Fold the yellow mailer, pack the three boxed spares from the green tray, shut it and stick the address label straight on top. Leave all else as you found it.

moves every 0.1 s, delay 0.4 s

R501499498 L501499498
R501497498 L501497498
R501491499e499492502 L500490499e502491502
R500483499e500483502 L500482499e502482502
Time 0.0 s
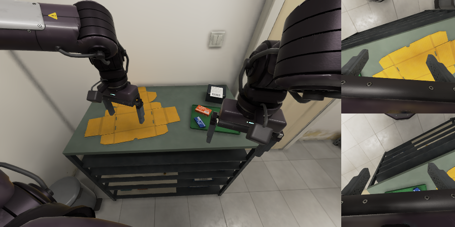C544 R541580301500600500406500533110e585490237 L462589336500600500406500533110e405506288 E519544

R500476498e499478501 L501476498e502477501
R501474498e499478500 L501474498e502477500
R501476499e499479501 L501475498e502478501
R501479499e499480502 L501478499e502479502
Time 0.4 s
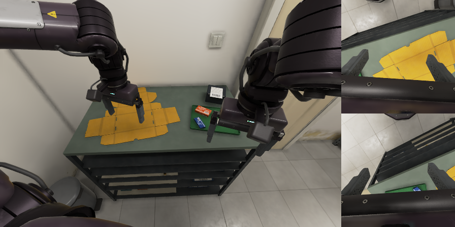C544 R541579301500600500406500533110e584489237 L462588336500600500406500533110e405506288 E519544

R501481498e499480502 L500480499e502479502
R500481498e500480502 L500480499e502479502
R500484498e500481504 L501484498e501480503
R501491498e501487504 L501491498e501487504
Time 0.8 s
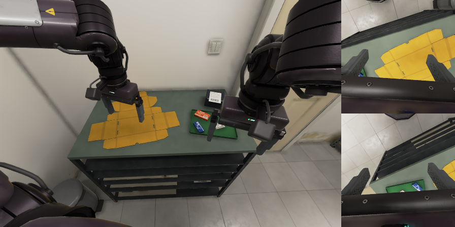C544 R541578301500600500406500533110e584489237 L462587336500600500406500533110e405505288 E519544

R501497499
hold
hold
hold
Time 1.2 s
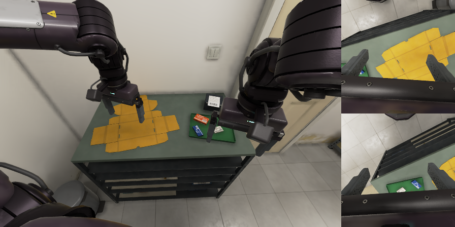C544 R541580301500600500406500533110e585490237 L462589336500600500406500533110e405506288 E519544

hold
L500499498
L499499500
L496498502501499498500
L493497504501498497500
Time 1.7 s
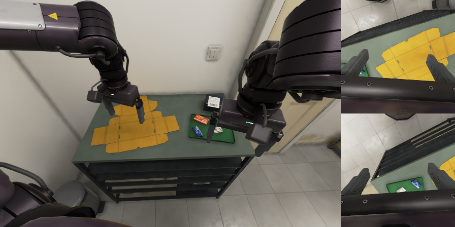C544 R541580301500600500406500533110e584490237 L462589336500600500406500533110e405506288 E519544

L489497506501498496500
L486498508501498495500e488507493
L484498509501498493500e486509491
L483499509501498492500e484513491
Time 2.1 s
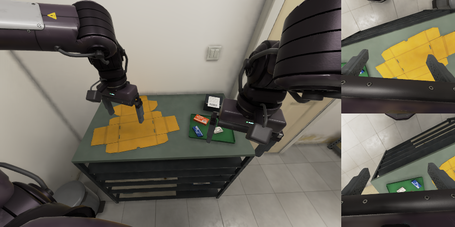C544 R541580301500600500406500533110e584490237 L461589337501600500406501533110e403506288 E519544

L482501509501498491500e482517491
L481504510502498491500e481520491
L480506510502498490500e481523492
L482510509501499489500e481527493
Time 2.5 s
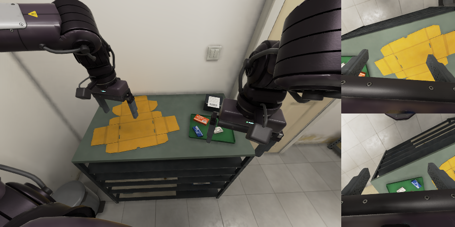C544 R541580301500600500406500533110e585490237 L455588341510600502405509530110e397510284 E519544

L485515508501501488500e482531495
L489520507502502487500e483535496
L494524506502503487500e486538499
L501528505501505487500e490540504
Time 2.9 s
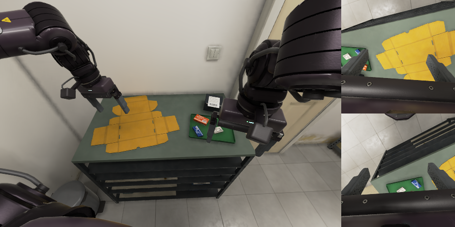C544 R541580301500600500406500533110e585490237 L447590346524597504406522527110e389520280 E519544

L509531504501508487500e494542509
L518533503502510487500e498544513
L527535501503511487500
R501500498 L537535500503513488500e507544522
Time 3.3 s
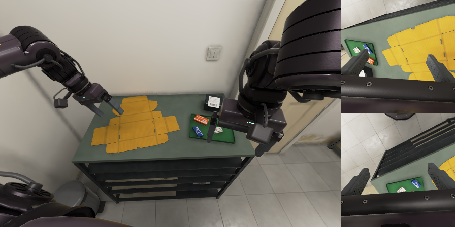C544 R541580301500600500406500533110e585490237 L442600351545589504415542532110e380540278 E519544

L544534498503516490500e515544528
L552529498505519491500e522540532
L556529494506520493500e525531532
L558526491507521494500e529524534
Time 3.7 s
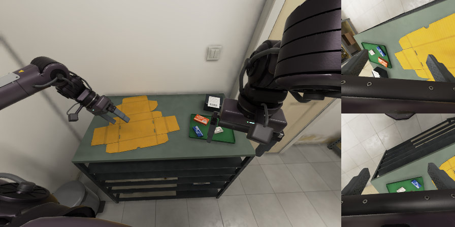C544 R541580301500600500406500533110e585490237 L450616352563578498431557545110e381558284 E519544

L558521490509523495500e533516536
L556519488510524497500e537511536
L552517488511525500500e541504536
L547515489512525501500e542497534
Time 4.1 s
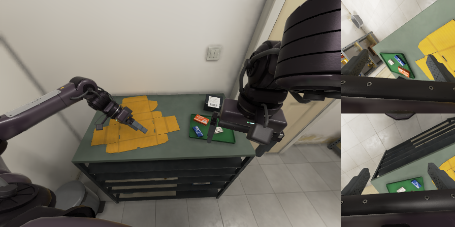C544 R541580301500600500406500533110e585490237 L474629351570570484455560566110e391572298 E519544

L540513491514525503500e543491532
L533512493515525504500e543486528
L527510497515524505500e543480525
L520508501515523507500e542478520
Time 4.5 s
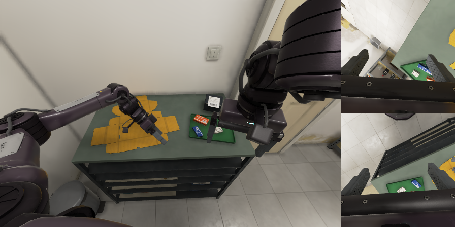C544 R541580301500600500406500533110e585490237 L497638347563571469487549586110e408574313 E519544

L514505506516522508500e541477517
L508502511516521508500e538475513
L504500515515519508500e536472510
L501497518515517509500e534474505
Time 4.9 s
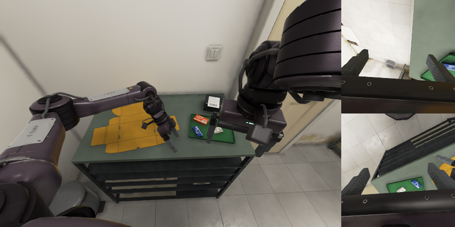C544 R541580301500600500406500533110e584490237 L511643345545582465519530594110e425566324 E519544

L498494520514516509500e531476503
L496492520513514509500e526477501
L496490520512512508500e525479499
L495490519511510507500e521482498
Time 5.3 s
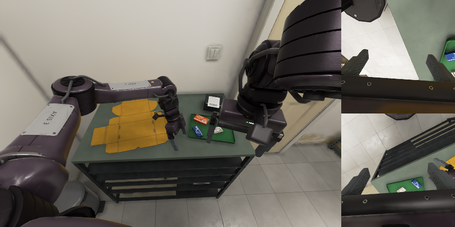C544 R540580301500600500406500533110e584490237 L514645351525593474545512588110e440554328 E519544

L495490517509509506500
L496490515507507505500
L497492511506505504500
L498494506504503503500
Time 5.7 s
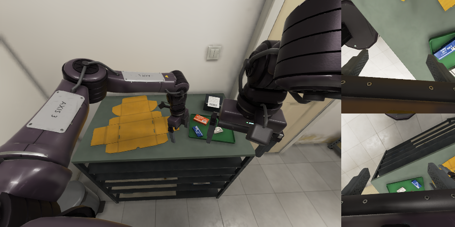C544 R540580301500600500406500533110e584490237 L512641361509599489562503579110e449545327 E519544

L498497502
L499498500
hold
hold
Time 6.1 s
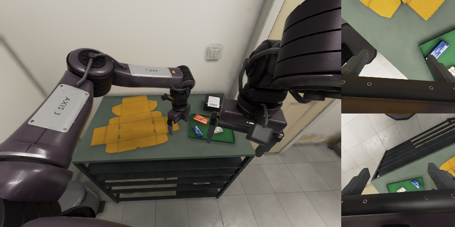C544 R540580301500600500406500533110e584490236 L511637367501600499569500572110e453541327 E519544

hold
hold
L500499497
hold
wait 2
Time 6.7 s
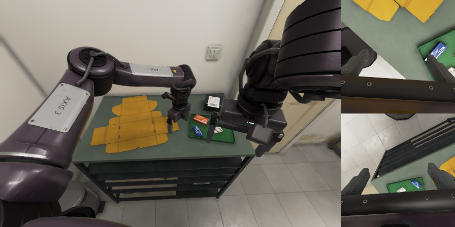C544 R540580301500600500406500533110e584490236 L511637368500600500569500572110e453541327 E519544

B501500502
B504502510
B509504523
B514507536
L497501502500500500500 B519509548
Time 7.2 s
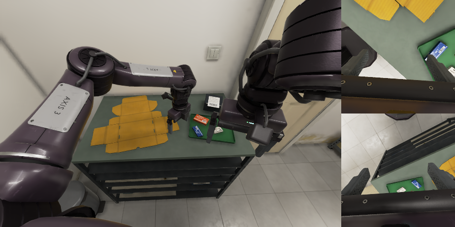C544 R540580301500600500406500533110e584490236 L511637367500600500569500572110e453541327 E519544

B523512557
B526514565
B528515571
B528515574
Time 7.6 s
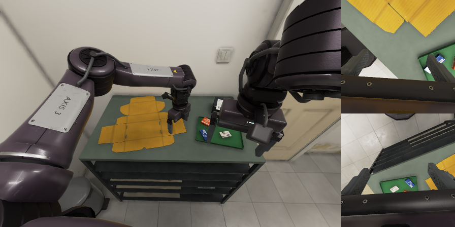C544 R540580302500600500406500533110e583490238 L510637368500600500569500572110e453541328 E519544

L499498497 B528515574
B528515572
B526513567
B523512560
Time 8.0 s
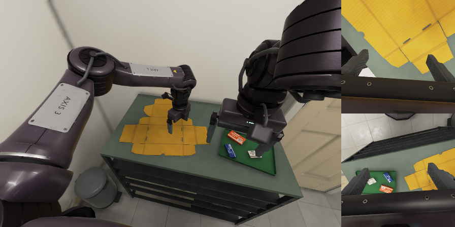C544 R540580301500600500406500533110e584490236 L510637367500600500569500572110e453541326 E519544

B520510551
L500498497 B516508540
B511505528
B506503515
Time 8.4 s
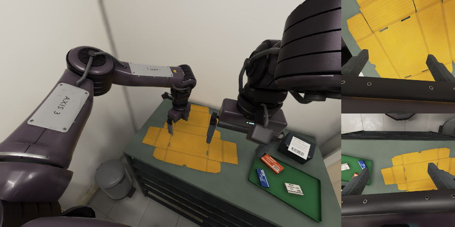C544 R540580300500600500406500533110e585489232 L511637367500600500569500572110e456541326 E519544

hold
hold
hold
hold
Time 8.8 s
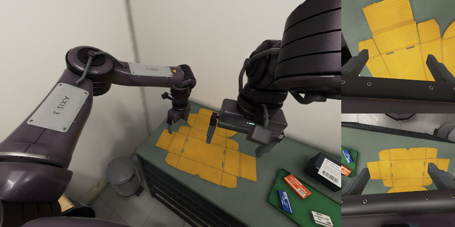C544 R541580300500600500406500533110e585489235 L511637366500600500569500572110e453540326 E519544

hold
hold
hold
hold
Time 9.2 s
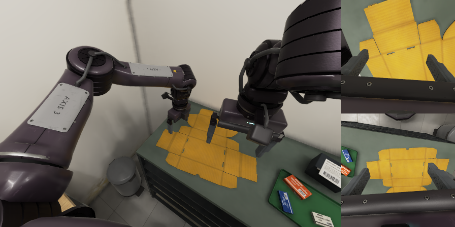C544 R540580301500600500406500533110e584490237 L510636367500600500569500572110e453541327 E519544

hold
E491502
E468507
E435515
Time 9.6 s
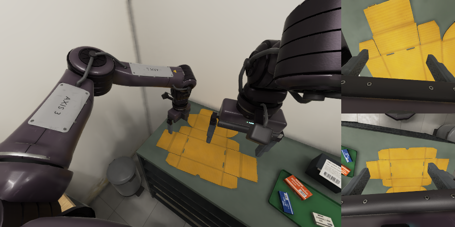C544 R540580301500600500406500533110e584490236 L511637367500600500569500572110e453541326 E519544

E406522
E392525
E397524
E423518
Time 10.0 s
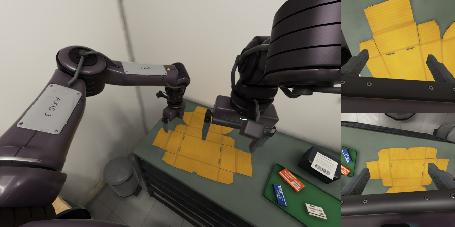C545 R535579304500600500404500526110e584489243 L501636368500600500564500577110e446540323 E515545

hold
hold
hold
hold
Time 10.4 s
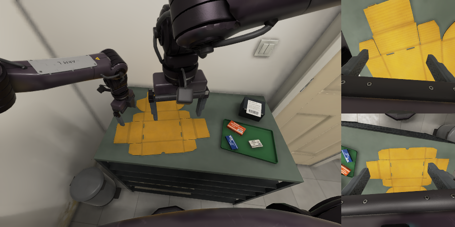C551 R498577313500600500402500479110e569487281 L438634354500600500522500598110e410538289 E488551

hold
hold
hold
hold
R500500500500502500500
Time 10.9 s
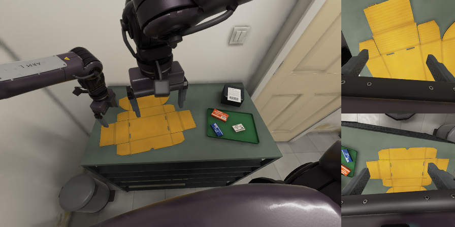C552 R493577313500600500404500473110e566487285 L430634350500600500515500599110e407538283 E484552

R499500501500504501500
R497501503500507501500
R495501506500511502500
R494501508500514502500
R494502509499517502500
R493503511499520503500
R492504513499523503500
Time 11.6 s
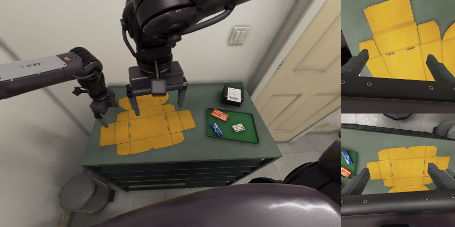C552 R492577314499600500402499479110e565488287 L430634350500600500515500599110e407538283 E484552

R491505515498526503500
R491507516498529504500
R491508519498532504500e495511516
R492509521497534503500e493512516
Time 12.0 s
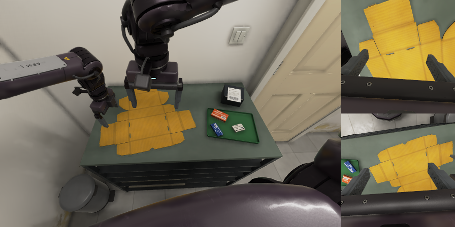C552 R489579318496600499400496504110e565490291 L430634350500600500515500599110e407538283 E484552

R493511522496536503500e493514518
R494513523495538503500
R495515524495541503500
R496517525495542502500
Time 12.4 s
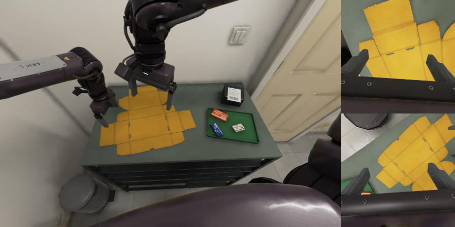C552 R484582327490599499415492552110e562496299 L430634349500600500515500599110e407538283 E484552

R499519526494543501500
R500521526494544501500e493520517
R502523525494545501500e494521515
R505525525494545501500e495523516
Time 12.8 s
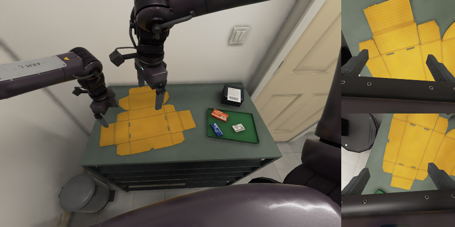C552 R482589338485599499460495591110e561504308 L430634349500600500515500599110e407538283 E484552

R508527524494545500500e495525516
R509528523494545499500e495525515
R511529522494544499500e495525513
R513530520494543499500e495525512
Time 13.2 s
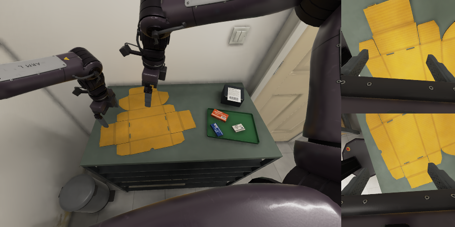C552 R482598350483599500526505597110e559513315 L430634349500600500515500599110e407538283 E484552

R515531518494542498500e495525511
R516530515495541498500e495525510
R517530513496539497500e496524508
R517529512497537497500e495523507
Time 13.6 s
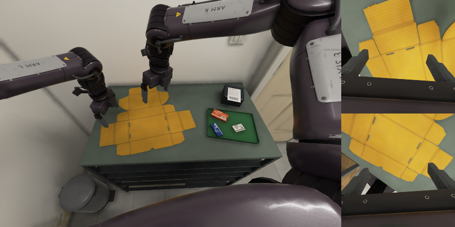C552 R486612361485599501580512558110e558523320 L430634349500600500515500599110e407538283 E484552

R517528510497535497500e495522506
R518527507497532497500e496520505
R518525505498529496500
R517522504498526496500
